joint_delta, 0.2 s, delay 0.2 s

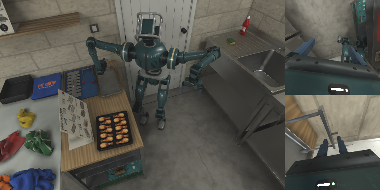R joints -38 123 -40 121 -82 92 95, -11 -536 958, -95 -30 -6, -5 -4 100, 30. L joints -1 111 15 110 115 -95 24, 351 411 1099, 0 0 -100, 0 -100 0, 110. Torso joints 380. Base. Camera 1244 399 1998, -63 -26 -73, -33 94 -6

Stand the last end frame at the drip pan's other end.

R511524574496555566489500 B500500500
